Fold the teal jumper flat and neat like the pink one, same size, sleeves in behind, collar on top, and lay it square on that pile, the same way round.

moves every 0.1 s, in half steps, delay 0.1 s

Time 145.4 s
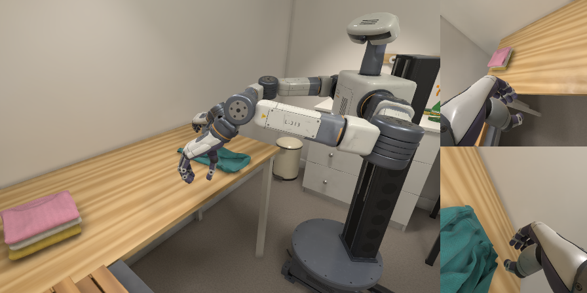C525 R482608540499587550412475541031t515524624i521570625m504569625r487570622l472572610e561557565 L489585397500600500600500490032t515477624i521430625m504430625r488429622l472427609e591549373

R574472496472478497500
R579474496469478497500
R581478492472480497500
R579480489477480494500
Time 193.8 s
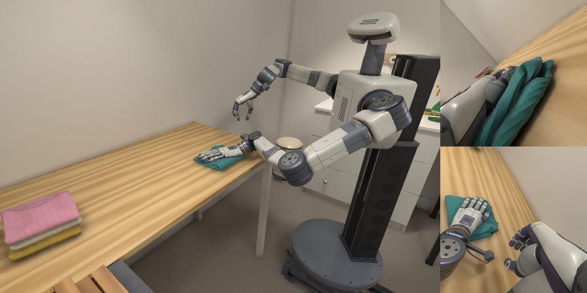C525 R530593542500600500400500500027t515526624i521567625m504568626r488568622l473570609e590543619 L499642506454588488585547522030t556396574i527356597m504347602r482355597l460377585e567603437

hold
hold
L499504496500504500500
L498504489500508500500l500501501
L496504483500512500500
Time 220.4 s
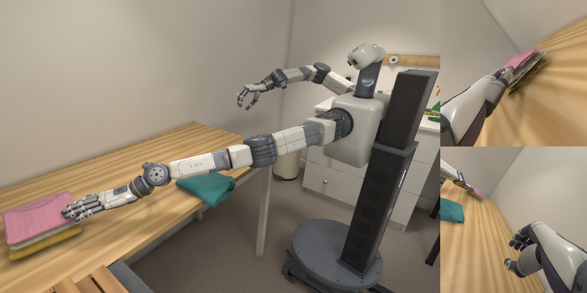C525 R532579548454588486416452473027t515526624i521567625m504568626r488568622l473570609e641549610 L414628400459590484584544533031t555396574i527355595m505345600r482354596l460378586e534582428

L512508499i499504504
L510508501
L507508500
Lm499506507r501502503
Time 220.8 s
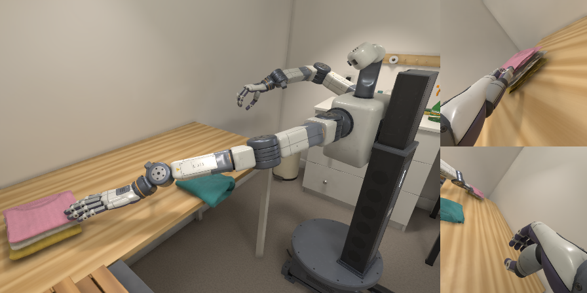C525 R532579548454588486416452473027t515526624i521567625m504568626r488568622l473570609e641549610 L416628400459590484584544533031t555396574i527356595m505345600r481356598l460378586e536581425

Lr502502502
Li499504504m498506507r502502502
Li499504505m498507508
L499508498i499503504m498507508r502501502
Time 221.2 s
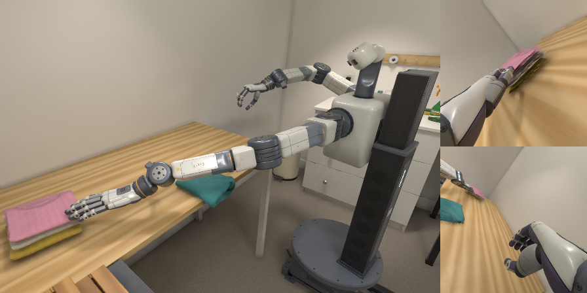C525 R532579548454588486416452473027t515526624i521567625m504568626r488568622l473570609e641549610 L416628400459590484584544533030t555396574i527356596m505345600r481356598l460378586e537581425

L496508498m498507508
L494508499i499504505m498507508r503501501
L493508497m498507508r503502502
L492510498
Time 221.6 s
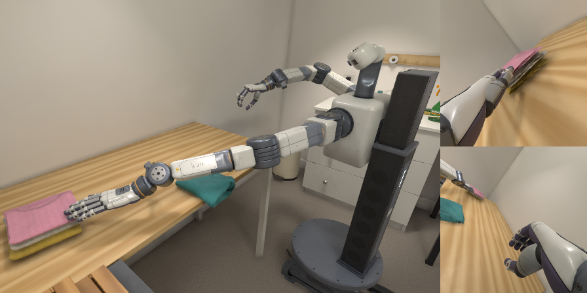C525 R532579548454588486416452473027t515526624i521567625m504568626r488568622l473570609e641549610 L415627400459590484583544533029t555396574i527357597m505347603r481357600l460378586e535582427

L492510498i499503503m498505506r503499499
L493512500m498507507
L493512500i499502502m498508508r503499498
L496510501i499502502m498509508r503499498
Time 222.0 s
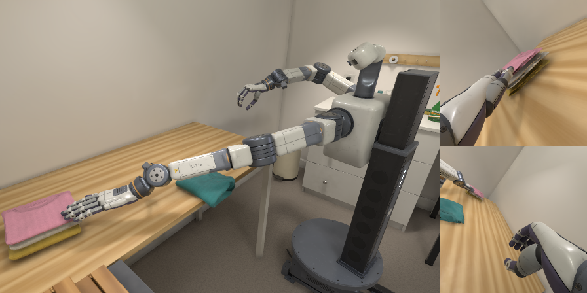C525 R532579548454588486416452473027t515526624i521567625m504568626r488568622l473570609e641549610 L413627399458589484583545533028t555396574i526358598m504348604r483356599l460378586e532583431

Li500501501m498507506r501499499
Lm499505504r499499499
Lm499504503r498500500
L501510502i501501501r498500500
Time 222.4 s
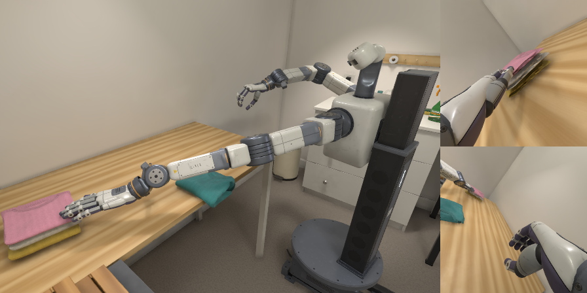C525 R532579548454588486416452473027t515526624i521567625m504568626r488568622l473570609e641549610 L412627399458589483583545533029t555396574i526357598m503348603r484355597l460378586e532583432

Li501501501m500504504
hold
L502508503m500503504
L506494506503500493500i501501502
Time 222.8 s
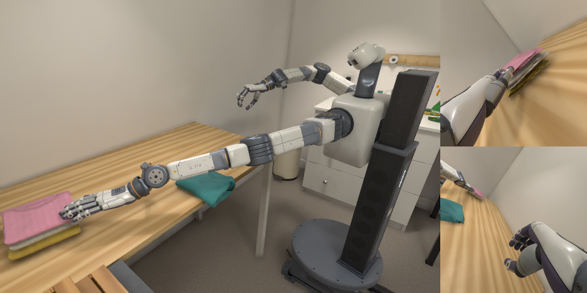C525 R532579548454588486416452473027t515526624i521567625m504568626r488568622l473570609e641549610 L412627399458589484583545533029t555396574i526357597m503347602r483355597l460378586e531583433

L511478509503500491500i502501502m501504505
L516478521m501505505
L519488536i500500499m501503503
L519496543501500497500i499499498m501500500
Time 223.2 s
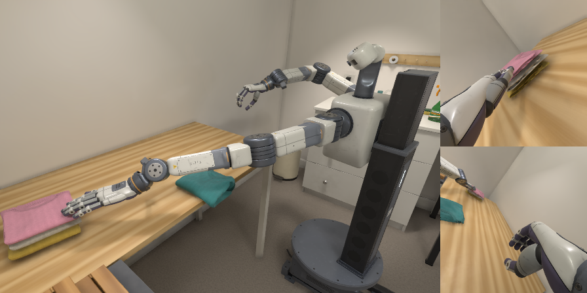C525 R532579548455588486416452473027t515526624i521567625m504568626r488568622l473570609e641549610 L414624402462591485585541534027t555396574i528357598m504351606r483355597l460378586e536581425

L516500547i499499498m501498498
L517508544m501496496
L517516539
L510514527
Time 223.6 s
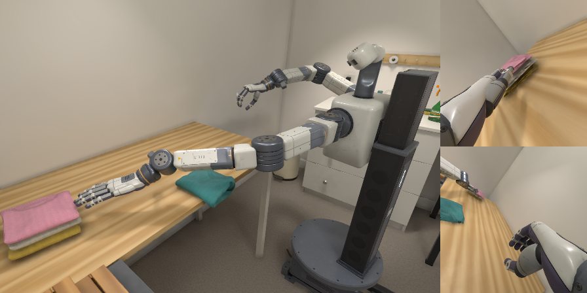C525 R532579548455588486416452473027t515526624i521567625m504568626r488568622l473570609e641549610 L418625412462591485585541534029t555396574i527357597m505348603r483355597l460378586e540581421

L504506509
hold
hold
hold
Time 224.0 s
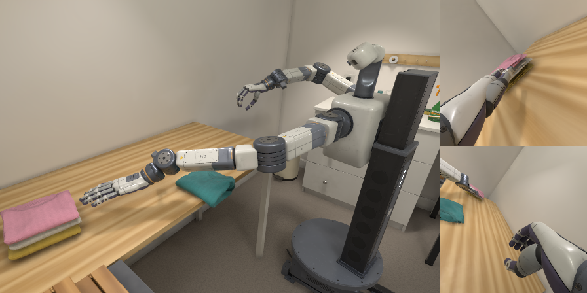C525 R532579548454588486416452473027t515526624i521567625m504568626r488568622l473570609e641549610 L419626414463592485585540534029t555396574i527357597m505347602r483355597l460378586e540581420

R500498500 L500504500
Re501506497 L500514500e500514500
Re502512496 L500524500e500528500
Re503518493 L500530500e500534500
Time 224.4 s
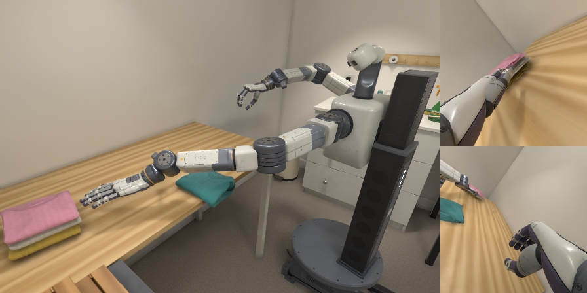C525 R532579548455588486416452473027t515526624i521567625m504568626r488568622l473570609e641550610 L419629414463592485585540534029t555396574i527357597m505347602r483355597l460378586e540584420

Re503518493 L500532500e500534500
Re503520493 L500534500e500534500
R500500500e502518496 L500528500e500528500
Re501514497 L500522500e500522500
